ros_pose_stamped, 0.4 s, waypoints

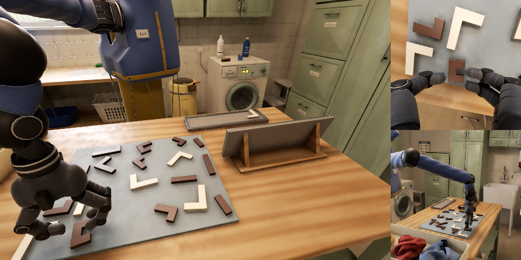R 855 -562 43, 0 0 -100, 25 97 0, 39, tips 0 -32 159, 15 30 160, -15 30 160. Camera 1202 -486 430, -69 51 -52, 60 80 -1
pose: {position: {x: 0.8550, y: -0.5616, z: 0.0431}, orientation: {x: -0.126, y: -0.992, z: 0.002, w: 0.000}}
gripper: {position: 0.0389}
thumb: {thumb_x: 0.0000, thumb_y: -0.0317, thumb_z: 0.1586}
index: {index_x: 0.0152, index_y: 0.0297, index_z: 0.1601}
middle: {middle_x: -0.0152, middle_y: 0.0297, middle_z: 0.1601}

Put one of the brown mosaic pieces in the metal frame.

pose: {position: {x: 0.8558, y: -0.5597, z: 0.0175}, orientation: {x: -0.122, y: -0.993, z: -0.001, w: -0.002}}
gripper: {position: 0.0388}
thumb: {thumb_x: 0.0000, thumb_y: -0.0314, thumb_z: 0.1589}
index: {index_x: 0.0152, index_y: 0.0298, index_z: 0.1600}
middle: {middle_x: -0.0152, middle_y: 0.0298, middle_z: 0.1600}
